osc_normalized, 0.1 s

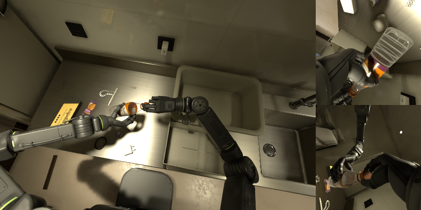R 474 54 1090, 18 82 -54, -49 55 67, 23, tips 12 20 104, 20 55 105, 5 55 105, -8 36 47, -18 36 43. L 472 147 1010, 91 -41 -10, 34 60 72, 51, tips 13 -7 105, 18 -70 105, 4 -71 105, -10 -71 103, -24 -67 92. Base. Camera 250 -1 1666, 38 2 -92, 16 -99 5

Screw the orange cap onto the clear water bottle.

[0.001, 0.012, -0.003, -0.016, 0.019, 0.035, 0.81, 0.000, 0.000, 0.000, 0.000, 0.000, 0.000, 0.000, 0.000, 0.000, 0.000, 0.000, 0.000, 0.000, 0.000, 0.000, 0.000, 0.000, 0.000, 0.000, 0.000, 0.000, 0.09, 0.000, 0.000, 0.000, 0.000, 0.000, 0.000, 0.000, 0.000, 0.000, 0.000, 0.000, 0.000, 0.000, 0.000, 0.000, 0.000, 0.000, 0.000]
